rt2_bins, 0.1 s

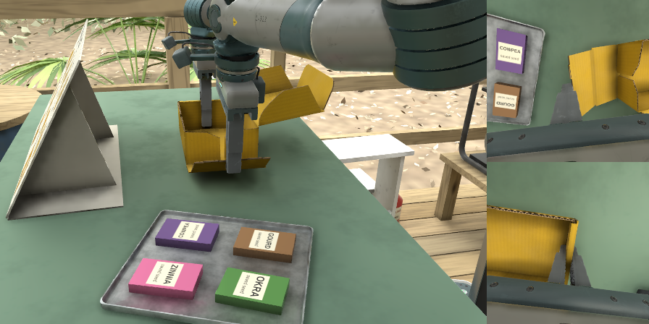R 681 -56 25, -2 5 -100, 31 -95 -5, 9. L 557 294 75, 4 -11 -99, 32 -94 12, 0. Base. Camera 440 1044 434, 12 -90 -42, -99 -14 1

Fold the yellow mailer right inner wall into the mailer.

0 128 128 128 126 126 128 247 131 116 136 124 126 127 255 128 128 128
